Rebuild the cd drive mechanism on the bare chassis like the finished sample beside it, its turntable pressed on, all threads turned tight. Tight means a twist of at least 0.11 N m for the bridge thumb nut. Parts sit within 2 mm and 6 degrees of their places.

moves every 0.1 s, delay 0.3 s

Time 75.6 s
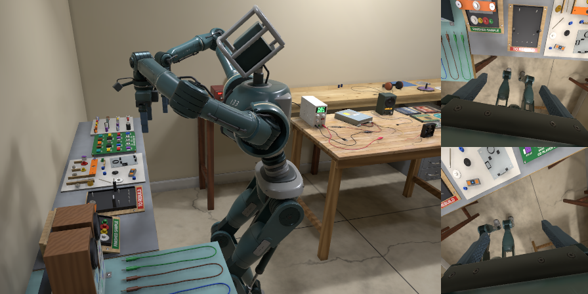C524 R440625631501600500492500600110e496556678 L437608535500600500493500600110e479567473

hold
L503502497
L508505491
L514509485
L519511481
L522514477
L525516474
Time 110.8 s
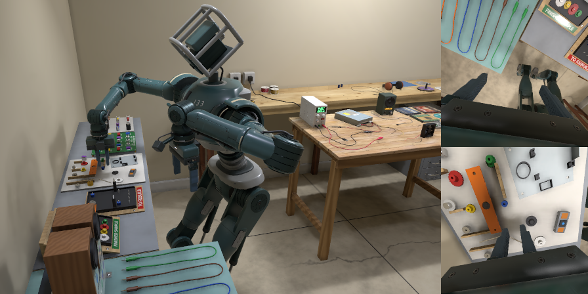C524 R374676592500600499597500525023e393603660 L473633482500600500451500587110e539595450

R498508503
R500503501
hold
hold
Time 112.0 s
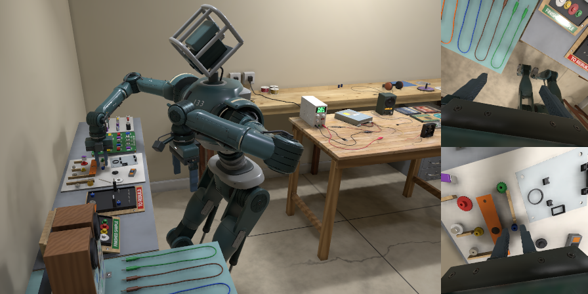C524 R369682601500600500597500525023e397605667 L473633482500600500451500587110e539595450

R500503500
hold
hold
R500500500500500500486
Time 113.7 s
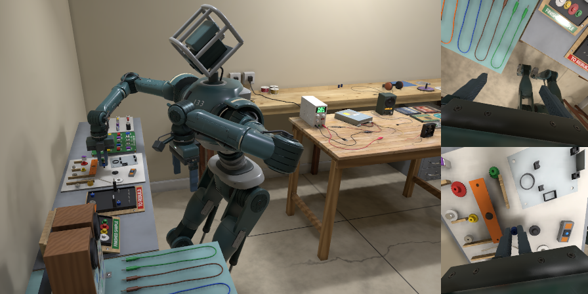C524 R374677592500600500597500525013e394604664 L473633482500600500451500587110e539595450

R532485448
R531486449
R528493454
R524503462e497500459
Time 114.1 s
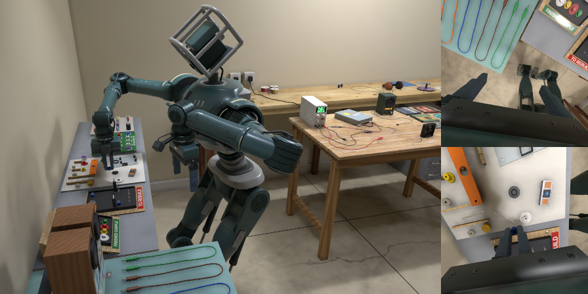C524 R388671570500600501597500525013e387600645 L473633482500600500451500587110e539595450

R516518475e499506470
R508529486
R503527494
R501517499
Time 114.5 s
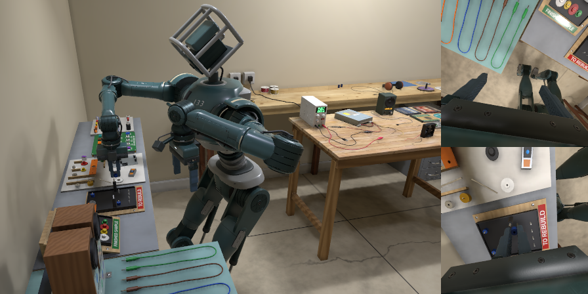C524 R400669551500600501597499525013e384598624 L473633482500600500451500587110e539595450

R500508501
R499503500
R499501500
hold
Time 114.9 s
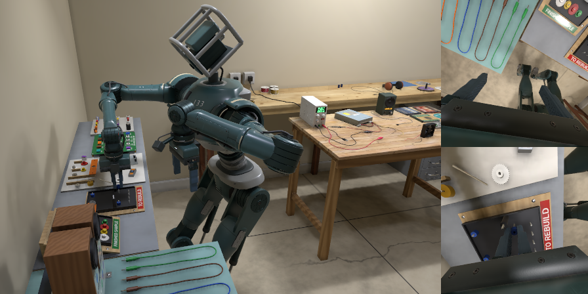C524 R401679549501600501597499525013e383603619 L473633482500600500451500587110e539595450

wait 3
R500500500
R500501500
R500502500
R500504500
R500505500
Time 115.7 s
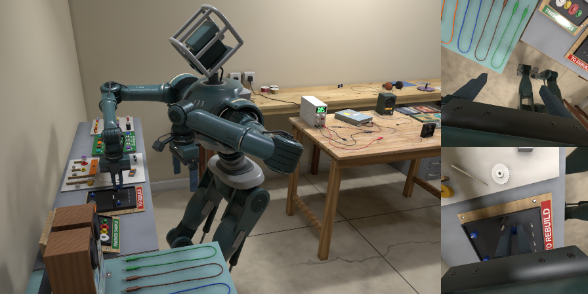C524 R401680549500600500597499525013e383604619 L473633482500600500451500587110e539595450

R500505500
R500505500
R501505500
R501505500
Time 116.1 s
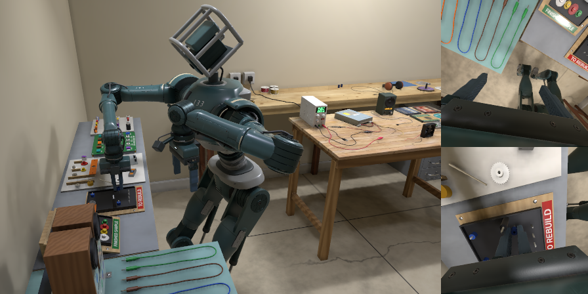C524 R401681549500600500597499525013e383605619 L473633482500600500451500587110e539595450

R500505500
R500505500
R500505500
R500504500
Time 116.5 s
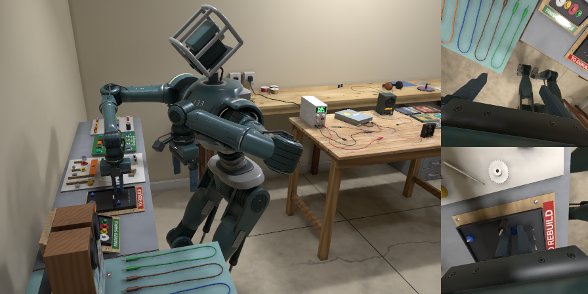C524 R401684549501600500597499525013e383606618 L473633482500600500451500587110e539595450

hold
hold
R500500500500500500510
R500500500500500500507
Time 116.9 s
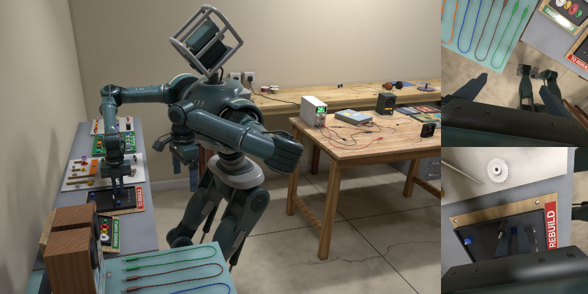C524 R401685549500600500597499525013e383607618 L473633482500600500451500587110e539595450

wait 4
R500499500
R500492500
R500481501
R500468502
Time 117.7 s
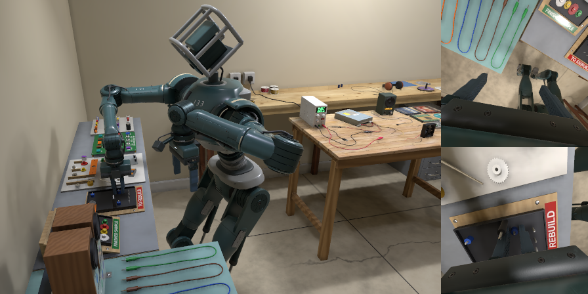C524 R401685549500600500597499525020e383607618 L473633482500600500451500587110e539595450

R498461505500501500503
R495470516
R492485528e501490532
R489504540e503497540
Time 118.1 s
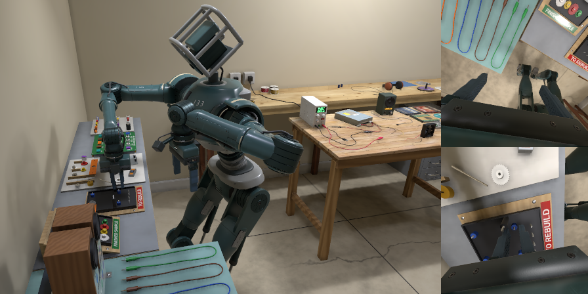C524 R401677549500600500597500525020e383603620 L473633482500600500451500587110e539595450

R487518545
R489523540
R492522531
R495518519
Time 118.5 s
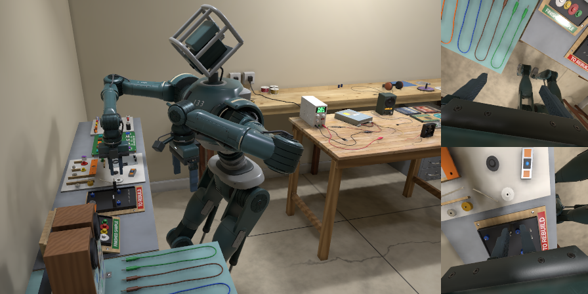C524 R398670561500600500597500524023e384599633 L473633482500600500451500587110e539595450

R498513508
R499507502
R500503500
R500501500
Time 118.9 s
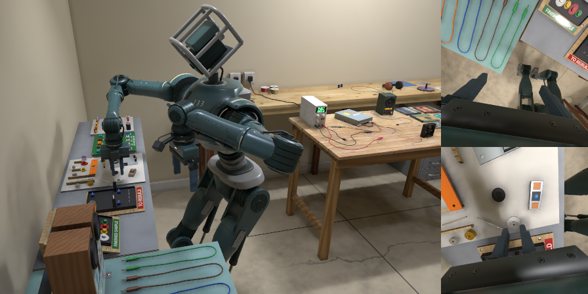C524 R394679574500600500597500524023e387603646 L473633482500600500451500587110e539595450

hold
hold
hold
hold
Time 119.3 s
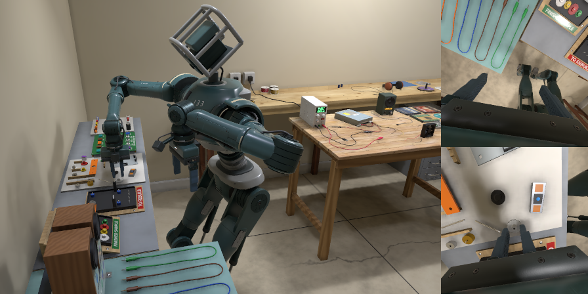C524 R394681575500600500597500524023e387604646 L473633482500600500451500587110e539595450

R500504499
R500507499
R500508500
R500507500
R500505500
R500503500
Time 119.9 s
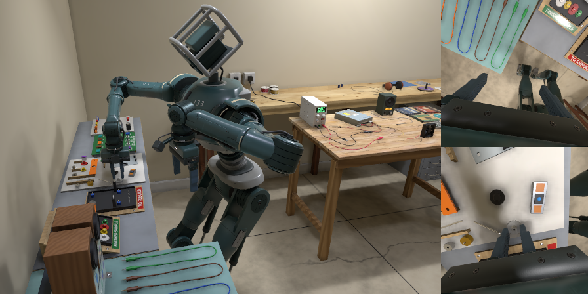C524 R394683575500600500597499524023e387605646 L473633482500600500451500587110e539595450

hold
hold
R500500500500499500486
hold
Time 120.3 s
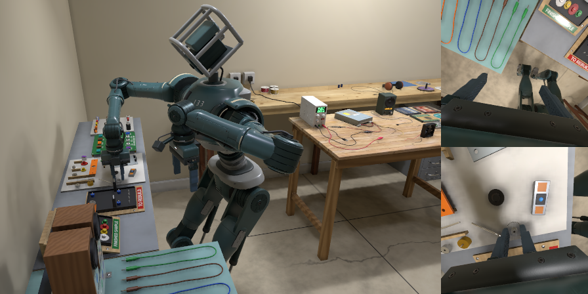C524 R394685575500600500597500524023e386606645 L473633482500600500451500587110e539595450

hold
hold
hold
hold
R500500500500500500497
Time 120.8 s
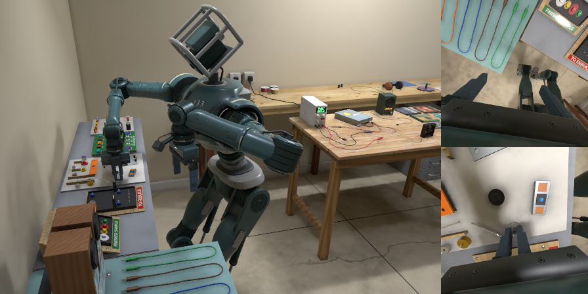C524 R394685575500600500597500525012e386606645 L473633482500600500451500587110e539595450

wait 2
R501491497
R504481492
R512475477
R519474462e493487460
R523478453e493488450 Le500500500
R524485451e496492448
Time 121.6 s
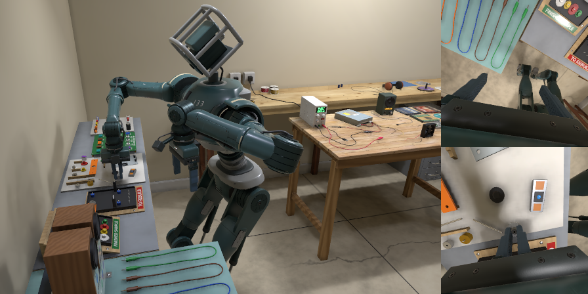C524 R394681573500600500597500525011e386604644 L473633482500600500451500587110e539595450

R525498448e500499443
R526509447
R524512453
R519512462
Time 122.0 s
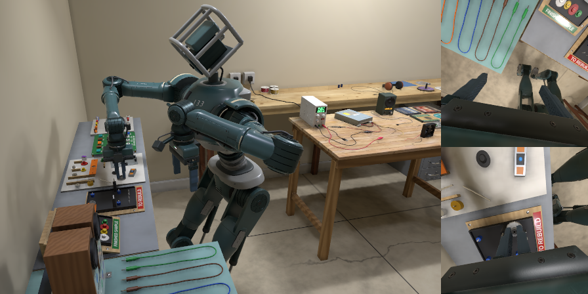C524 R404672554500600501597500525011e384600624 L473633482500600500451500587110e539595450

R511512477
R505512489
R501508496
R500503499
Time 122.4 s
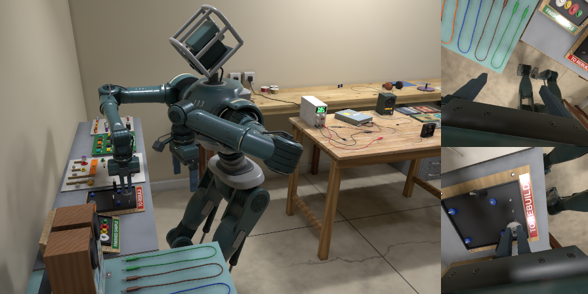C524 R414676534501600501597499525011e387603601 L473633482500600500451500587110e539595450

hold
hold
hold
R500500500
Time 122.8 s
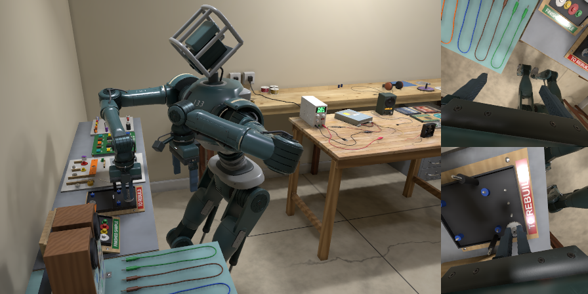C524 R415680531501600501597499525011e388605598 L473633482500600500451500587110e539595450

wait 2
R500501500
hold
R500502500
R500504500
R500505500
R500505500
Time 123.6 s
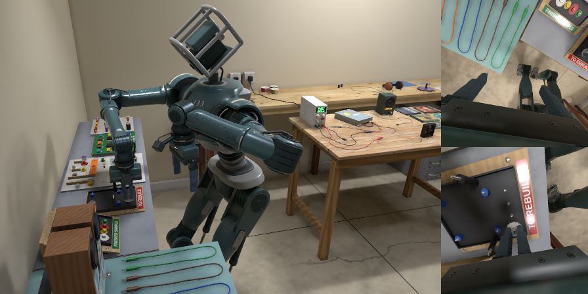C524 R415680531501600500597499525011e388606598 L473633482500600500451500587110e539596450

R500505500
R500505500
R500505500
R500505500
